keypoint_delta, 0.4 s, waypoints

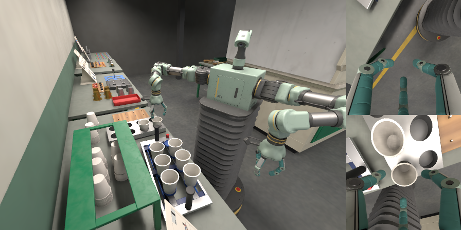R -104 558 1000, 0 100 0, 44 0 90, 88, tips 0 -51 146, 45 26 146, -45 26 147. L 386 514 462, 0 100 0, -5 0 100, 48, tips 0 32 146, 27 -16 147, -28 -16 147. Base. Camera 708, 1 49 87, 100 -2 0

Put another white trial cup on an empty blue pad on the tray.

R501545502500500495502500505t500500500i500500500m500501500 L500500499500501500500501500t500500500i499499500m500500500 B500500500
